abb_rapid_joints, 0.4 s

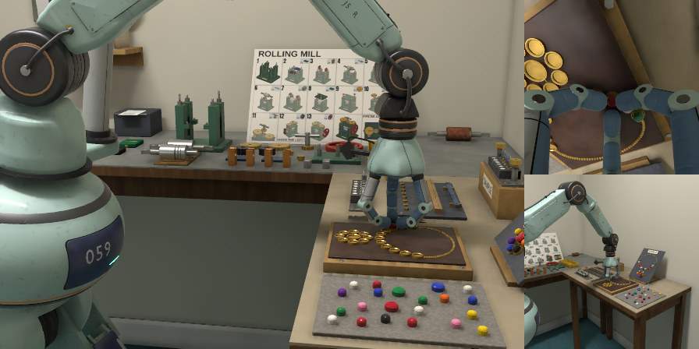R joints -20 40 90 -5 42 -22, 498 191 25, 0 0 -100, 71 71 0, 11, tips 0 -14 133, 12 6 133, -12 7 133. Torso joints 253. Camera 682 -789 367, -38 89 -25, 92 39 -1
MoveAbsJ [-20.1,40.1,90.1,-4.9,41.7,-21.6], vmax, fine, tool0;
g_MoveTo 11.4;
Set_thumb [0.0,-14.1,133.3];
Set_index [11.7,6.5,133.0];
Set_middle [-11.6,7.0,133.0];
Set_torso [253.3];

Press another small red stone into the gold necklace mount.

MoveAbsJ [-17.3,37.6,91.8,-4.2,42.3,-29.8], vmax, fine, tool0;
g_MoveTo 20.0;
Set_thumb [0.0,-18.1,133.0];
Set_index [15.4,8.3,133.0];
Set_middle [-15.6,8.6,133.0];
